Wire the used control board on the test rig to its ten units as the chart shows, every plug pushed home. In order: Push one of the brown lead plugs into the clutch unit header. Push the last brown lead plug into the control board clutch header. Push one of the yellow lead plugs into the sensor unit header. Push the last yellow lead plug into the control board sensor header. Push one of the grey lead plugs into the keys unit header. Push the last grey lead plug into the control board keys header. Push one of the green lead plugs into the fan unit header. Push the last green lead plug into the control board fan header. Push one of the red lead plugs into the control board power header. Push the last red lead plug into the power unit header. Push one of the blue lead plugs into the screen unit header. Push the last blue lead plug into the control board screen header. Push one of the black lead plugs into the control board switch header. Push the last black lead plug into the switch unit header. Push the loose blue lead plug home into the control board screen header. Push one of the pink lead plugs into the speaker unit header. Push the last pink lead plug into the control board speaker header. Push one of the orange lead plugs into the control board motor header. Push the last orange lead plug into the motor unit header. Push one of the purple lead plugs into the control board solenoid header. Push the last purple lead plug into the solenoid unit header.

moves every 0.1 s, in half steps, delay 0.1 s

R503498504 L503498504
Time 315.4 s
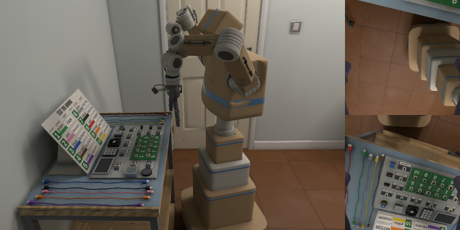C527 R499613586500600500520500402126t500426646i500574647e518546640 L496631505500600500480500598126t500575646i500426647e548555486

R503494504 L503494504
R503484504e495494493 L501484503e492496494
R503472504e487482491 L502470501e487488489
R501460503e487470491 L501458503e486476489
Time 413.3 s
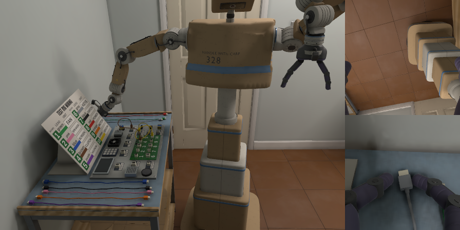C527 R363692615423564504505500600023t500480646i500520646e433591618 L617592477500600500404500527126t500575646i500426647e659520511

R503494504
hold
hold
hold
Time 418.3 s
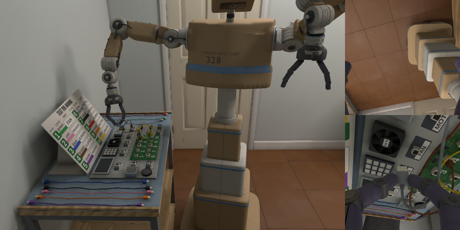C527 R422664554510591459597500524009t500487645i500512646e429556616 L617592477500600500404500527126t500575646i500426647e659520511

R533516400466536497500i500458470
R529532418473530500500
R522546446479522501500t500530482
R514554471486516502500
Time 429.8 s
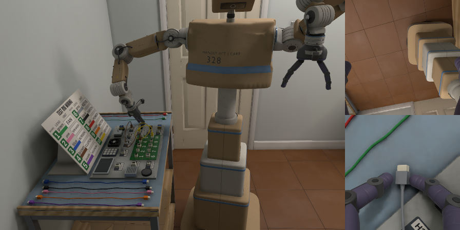C527 R443691607521588542566518427019t500480646i500516646e430588610 L617592477500600500404500527126t500575646i500426647e659520511

hold
Ri500508502
hold
Ri500509503
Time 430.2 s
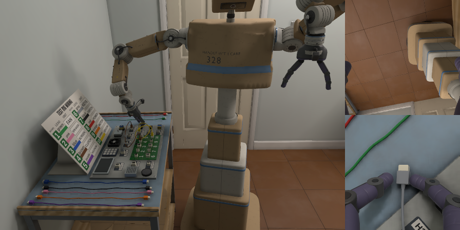C527 R443691607521588542566518427020t500480646i500516646e430588610 L617592477500600500404500527126t500575646i500426647e659520511

hold
Ri500509503
Ri500509502
Ri500510502
R502504501492502494500
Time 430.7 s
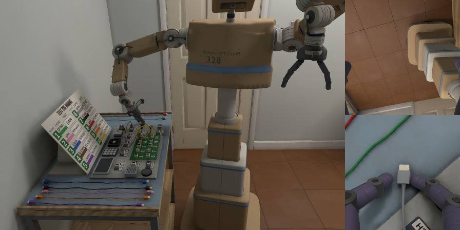C527 R443691607521588542566518427020t500480646i500517647e430587610 L617592477500600500404500527126t500575646i500426647e659520511

R502506501484502488500
R502506501481500484500i500511502
R500506500481500484500
hold
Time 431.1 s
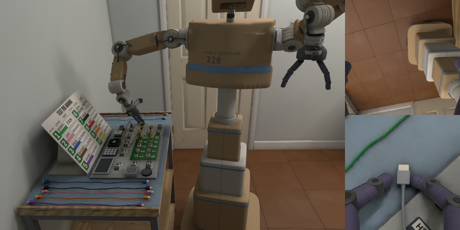C527 R443692607530590533567505426020t500480646i500517646e429584612 L617592477500600500404500527126t500575646i500426647e659520511

R503502499495500497500i500512503
hold
hold
Rt500505500i500501502
Ri500497501
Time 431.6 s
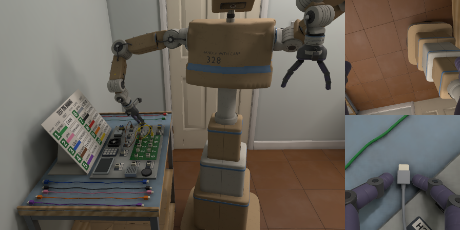C527 R443692607532590530567501426023t500481646i500520646e429583613 L617592477500600500404500527126t500575646i500426647e659520511

Rt500505500i500496500
Rt500507500i500494500
Ri500494500
Rt500507499
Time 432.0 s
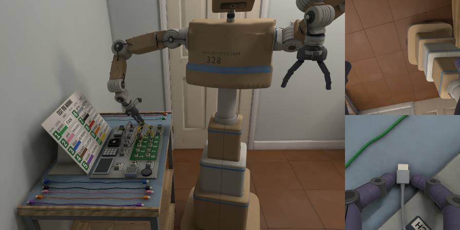C527 R443692607532590530567501426017t500484647i500517647e429582613 L617592477500600500404500527126t500575646i500426647e659520511

Rt500508499i500494500
Rt500514494i500482492
Rt500526486i500466480
Rt500533478i500456467
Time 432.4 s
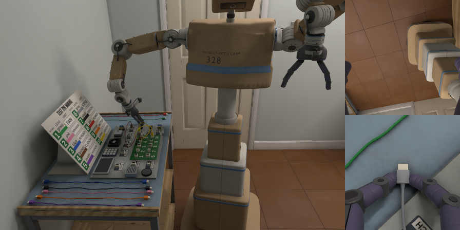C527 R443692607532590530567501426011t500486647i500514647e429582613 L617592477500600500404500527126t500575646i500426647e659520511

Ri500457469
Rt500532480
hold
Rt500531481
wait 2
Re504510506
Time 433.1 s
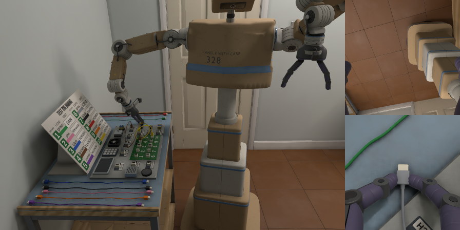C527 R443692607532590530567501426009t500488646i500513646e429583613 L617592477500600500404500527126t500575646i500426647e659520511

hold
Re505512512
Re507516512
R505496509
